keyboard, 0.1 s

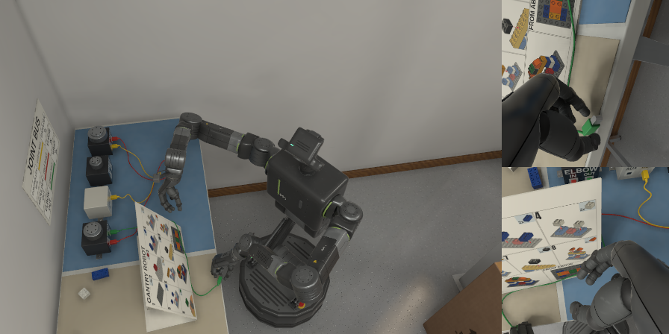R -251 1402 861, 38 76 -53, -77 58 28, 31, tips 15 24 124, 24 70 125, 6 70 125, -10 40 66, -21 39 60. L -72 1633 682, -10 86 -49, 97 -3 -25, 15, tips 15 -26 125, 15 -68 126, 6 -43 74, -10 -40 66, -21 -39 60. Base. Camera 1652, 3 79 61, 100 -3 0

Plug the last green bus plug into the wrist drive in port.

R> x1
